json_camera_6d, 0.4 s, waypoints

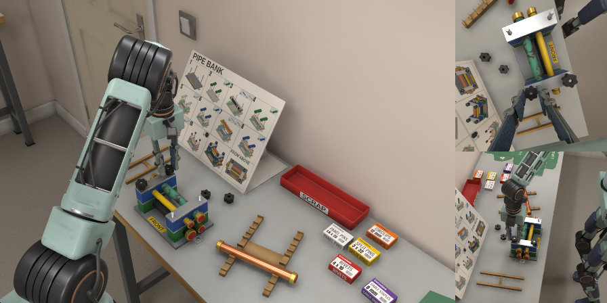R -166 38 1309, 0 78 63, -79 38 -48, 29. Base. Camera 974, 0 -78 -63
{"arm": {"position": [-0.166, 0.038, 1.309], "rotation": [0.612, 0.493, -0.619, -0.791, 0.385, -0.476], "gripper": 0.029}, "base": [0.000, 0.000, 0.000]}

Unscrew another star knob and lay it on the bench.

{"arm": {"position": [-0.166, 0.038, 1.309], "rotation": [1.000, -0.007, 0.017, 0.018, 0.628, -0.778], "gripper": 0.019}, "base": [0.000, 0.000, 0.000]}
